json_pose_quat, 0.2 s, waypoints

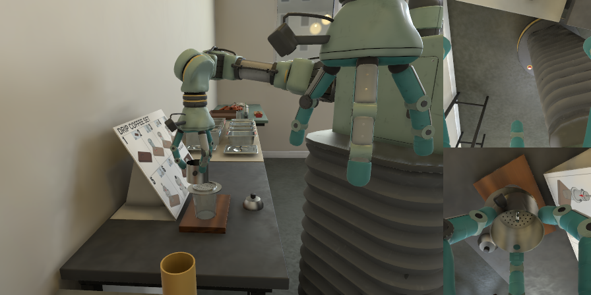R 418 -279 169, 1 0 -100, 2 -100 0, 52, tips 0 -34 146, 30 17 146, -30 17 146. L 385 157 306, 0 0 -100, 18 -98 0, 142, tips 0 82 147, 71 -41 147, -71 -41 147. Base. Camera 648 361 386, -41 -88 -25, -90 43 -2
{"right": {"position": [0.418, -0.279, 0.169], "rotation": [0.001, 1.000, 0.012, 0.007], "gripper": 0.052, "thumb": [0.000, -0.034, 0.146], "index": [0.030, 0.017, 0.146], "middle": [-0.030, 0.017, 0.146]}, "left": {"position": [0.385, 0.157, 0.306], "rotation": [0.000, 0.996, 0.092, 0.000], "gripper": 0.142, "thumb": [0.000, 0.082, 0.147], "index": [0.071, -0.041, 0.147], "middle": [-0.071, -0.041, 0.147]}, "base": [0.000, 0.000, 0.000]}

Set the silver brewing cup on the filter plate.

{"right": {"position": [0.398, -0.279, 0.160], "rotation": [-0.001, 1.000, -0.007, 0.002], "gripper": 0.037, "thumb": [0.000, -0.023, 0.143], "index": [0.016, 0.009, 0.141], "middle": [-0.016, 0.009, 0.142]}}
